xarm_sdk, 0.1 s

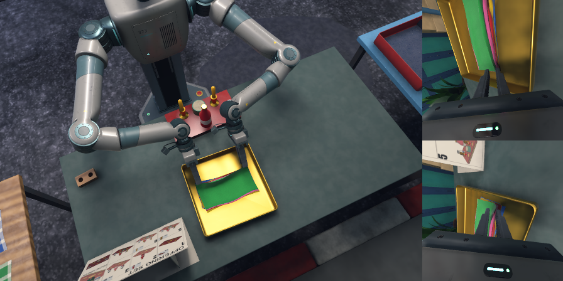R 697 -86 65, 62 -3 -79, -78 5 -62, 18. L 710 129 64, 62 -4 -78, -78 5 -62, 18. Base. Camera 1054 -123 1274, -38 13 -92, 41 91 -4
right.set_servo_cartesian([697.2, -85.8, 64.7, -141.8, 0.2, -93.4])
right.set_gripper_position(120)
left.set_servo_cartesian([710.3, 129.0, 64.5, -141.7, 0.1, -93.4])
left.set_gripper_position(120)
base.move(0.0, 0.0, 0.0)

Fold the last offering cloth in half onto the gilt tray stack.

right.set_servo_cartesian([681.6, -84.8, 83.3, -145.6, -0.2, -93.1])
left.set_servo_cartesian([695.4, 130.1, 83.4, -145.4, -0.3, -93.1])
